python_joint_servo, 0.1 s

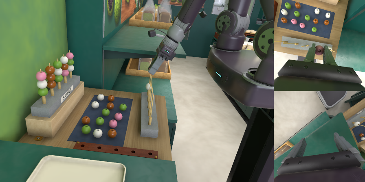R joints 54 -2 20 125 0 37 -28, 218 -404 259, 0 0 -100, 43 90 0, 94. L joints -56 27 27 99 -59 26 -67, 368 -120 161, 44 3 -90, 5 -100 -1, 29. Torso joints 784. Base. Camera 393 740 450, 3 -91 -42, -99 -8 9
right.servo_j([0.938, -0.043, 0.343, 2.187, 0.006, 0.651, -0.495])
right.gripper.move(0.094)
left.servo_j([-0.980, 0.469, 0.465, 1.720, -1.032, 0.456, -1.176])
left.gripper.move(0.029)
torso.move(0.784)
base.move(0.000, 0.000, 0.000)

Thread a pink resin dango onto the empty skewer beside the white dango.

left.servo_j([-0.979, 0.472, 0.470, 1.715, -1.039, 0.454, -1.168])
left.gripper.move(0.000)
